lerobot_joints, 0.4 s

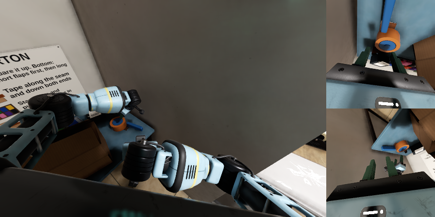R joints 56 -6 -77 115 12 -108 75, 325 141 229, 60 27 -75, -28 95 11, 30. L joints 89 32 -104 70 59 -84 117, 581 349 131, 18 52 -84, -94 33 -1, 58. Torso joints 517. Base. Head 9 41. Camera 95 13 650, 74 11 -66, 15 -99 0
{"right_j1.pos": 56.2, "right_j2.pos": -6.5, "right_j3.pos": -76.7, "right_j4.pos": 114.7, "right_j5.pos": 12.3, "right_j6.pos": -107.6, "right_j7.pos": 74.6, "right_grip.pos": 27, "left_j1.pos": 89.5, "left_j2.pos": 31.5, "left_j3.pos": -104.5, "left_j4.pos": 69.8, "left_j5.pos": 58.7, "left_j6.pos": -83.6, "left_j7.pos": 117.4, "left_grip.pos": 52, "t1.pos": 517.3, "forward.pos": 0.0, "left.pos": 0.0, "turn_left.pos": 0.0, "pan.pos": 8.5, "tilt.pos": 41.3}

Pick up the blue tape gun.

{"right_j1.pos": 56.3, "right_j2.pos": -6.6, "right_j3.pos": -76.7, "right_j4.pos": 114.6, "right_j5.pos": 12.3, "right_j6.pos": -107.6, "right_j7.pos": 74.6, "right_grip.pos": 27, "left_j1.pos": 86.4, "left_j2.pos": 23.2, "left_j3.pos": -108.5, "left_j4.pos": 67.3, "left_j5.pos": 55.6, "left_j6.pos": -88.7, "left_j7.pos": 128.9, "left_grip.pos": 52, "t1.pos": 517.6, "forward.pos": -0.1, "left.pos": 0.3, "turn_left.pos": 0.0, "pan.pos": 8.7, "tilt.pos": 41.4}
